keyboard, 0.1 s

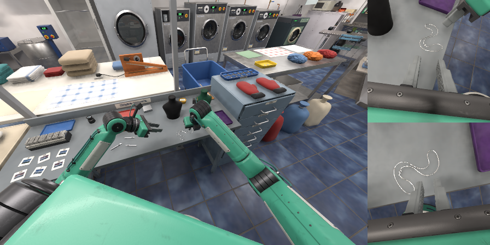R 47 531 475, -11 92 36, 96 1 27, 18. L -130 469 420, 66 62 43, 54 1 -84, 28. Camera 1457, 0 72 70, 100 0 0

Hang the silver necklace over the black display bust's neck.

R> d2 f7 w9 k4 l1
